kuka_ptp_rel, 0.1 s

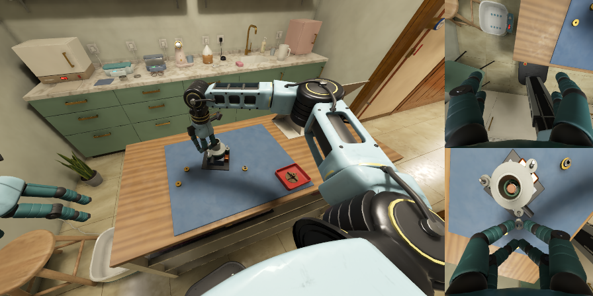R joints 98 38 -100 90 -84 85 37, 519 -168 156, 0 1 -100, -97 -23 0, 11, tips 19 -13 131, 19 14 130, -19 5 131, -19 -7 130. L joints 130 63 -104 126 -62 97 -27, 352 213 296, 0 0 -100, 0 -100 0, 112, tips 19 66 131, 19 -66 131, -19 -66 131, -19 66 131. Torso joints 745. Base. Head -28 47. Camera 124 -38 585, 60 -33 -73, -47 -88 0

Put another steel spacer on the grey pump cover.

R: PTP_REL {A1 -0.08, A2 -0.07, A3 -0.02, A4 -0.09, A5 -0.05, A6 -0.08, A7 -0.01}
R: GRIP(0.0)
